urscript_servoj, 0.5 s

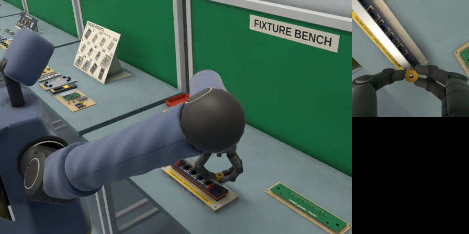R joints 144 50 -134 130 -70 25 -164, 573 -313 97, 0 0 -100, 83 -56 0, 17, tips 0 -21 158, 15 18 159, -15 19 160. Torso joints 465. Base. Camera -38 -1177 927, 41 77 -49, 87 -50 -5
servoj([2.5109, 0.8664, -2.3351, 2.2729, -1.2293, 0.4320, -2.8627])
rq_move(226)
set_thumb([0.000, -0.021, 0.158])
set_index([0.015, 0.018, 0.159])
set_middle([-0.015, 0.019, 0.160])
set_torso([0.465])
set_base([0.000, 0.000, 0.0000])

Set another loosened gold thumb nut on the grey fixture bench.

servoj([2.5145, 0.8675, -2.3335, 2.2717, -1.2326, 0.4374, -2.8600])
rq_move(251)
set_thumb([0.000, -0.017, 0.156])
set_index([0.015, 0.016, 0.158])
set_middle([-0.015, 0.015, 0.158])
set_base([0.000, 0.000, -0.0003])
